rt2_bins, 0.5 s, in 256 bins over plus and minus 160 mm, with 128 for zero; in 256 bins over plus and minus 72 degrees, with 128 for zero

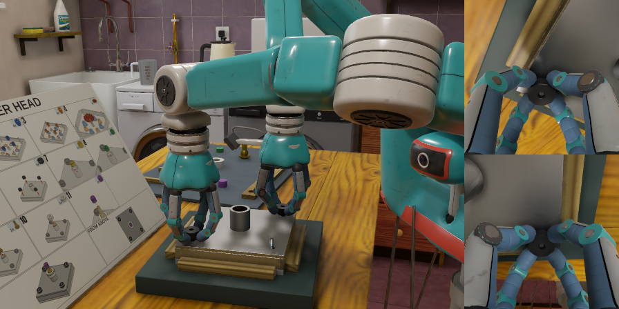R 367 -63 78, 0 0 -100, -95 -30 0, 20, tips 0 -17 121, 17 0 121, 0 16 121, -16 0 121. L 527 -5 75, 0 0 -100, -64 -77 0, 19, tips 0 16 123, 16 0 122, 0 -16 122, -16 0 122. Base. Camera 606 666 383, -20 -94 -27, -98 21 -1

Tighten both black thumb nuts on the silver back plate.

0 127 128 128 128 128 21 246 128 125 130 132 128 130 128 132 130 124 128 130 128 128 128 128 128 22 247 128 132 130 134 128 132 128 122 132 122 128 132 128 128 128
